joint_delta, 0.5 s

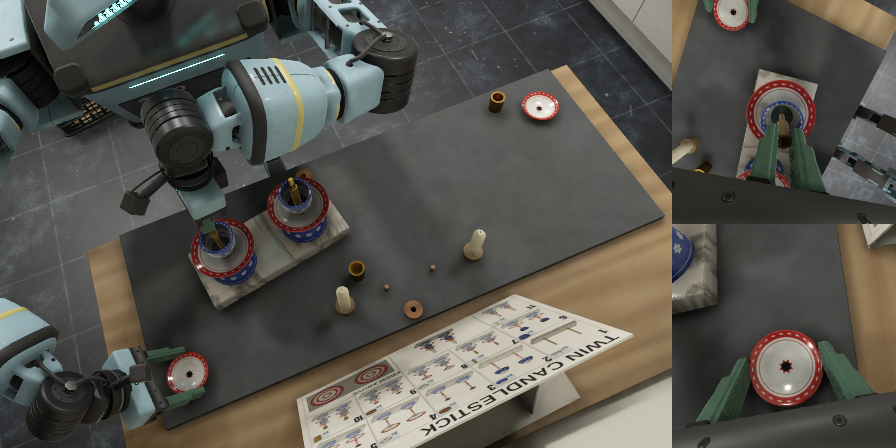R joints 124 36 -106 66 -41 68 -84, 617 -173 32, -11 63 -77, 98 18 0, 68. L joints 132 11 -74 93 -79 97 6, 460 -39 213, 4 -17 -99, -98 -18 -1, 13. Torso joints 341. Base. Camera 886 70 916, -43 9 -90, 37 92 -8

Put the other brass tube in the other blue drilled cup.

R507502501505500502504490 L477513461534476456507510 T495 B500500500
